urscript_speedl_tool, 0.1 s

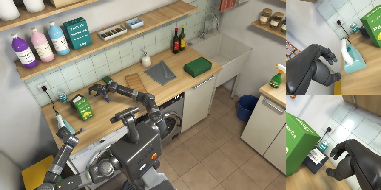R -525 1241 1249, -58 80 13, -79 -59 17, 30, tips 15 24 125, 24 70 125, 6 69 125, -10 40 66, -22 39 60. L -636 1210 824, -29 91 30, 63 42 -65, 30, tips 15 -24 124, 24 -69 125, 6 -69 125, -10 -40 66, -21 -39 60. Base. Camera 1401, -5 72 70, 100 8 0

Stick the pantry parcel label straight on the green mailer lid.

speedl(in_tool([0.007, 0.015, 0.026, -0.02, -0.04, 0.03]), a=5) # right
rq_move(175) # right
set_thumb([0.000, 0.000, 0.000]) # right
set_index([0.000, 0.000, 0.000]) # right
set_middle([0.000, 0.000, 0.000]) # right
set_ring([0.000, 0.000, 0.000]) # right
set_little([0.000, 0.000, 0.000]) # right
speedl(in_tool([-0.006, -0.001, 0.003, 0.00, 0.00, 0.00]), a=5) # left
rq_move(175) # left
set_thumb([0.000, 0.000, 0.000]) # left
set_index([0.000, 0.000, 0.000]) # left
set_middle([0.000, 0.000, 0.000]) # left
set_ring([0.000, 0.000, 0.000]) # left
set_little([0.000, 0.000, 0.000]) # left
set_base([0.000, 0.000, 0.00])
